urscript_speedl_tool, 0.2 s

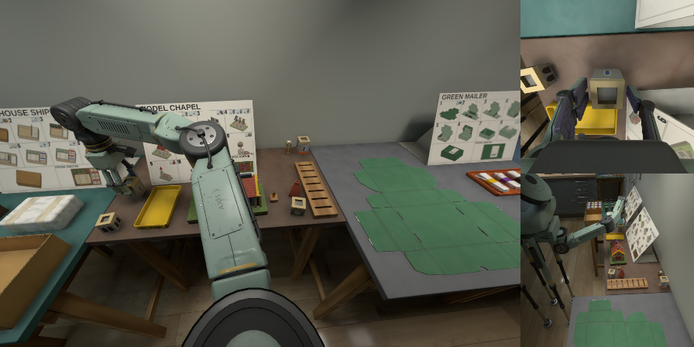R -460 433 424, 0 100 0, -4 0 100, 64. Base. Head -5 43. Camera 1346, 0 68 73, 100 0 0

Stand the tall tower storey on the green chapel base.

speedl(in_tool([-0.004, -0.001, 0.007, 0.00, 0.00, 0.00]), a=5)
rq_move(118)
set_base([0.000, 0.000, 0.00])
set_head([0.00, 0.00])
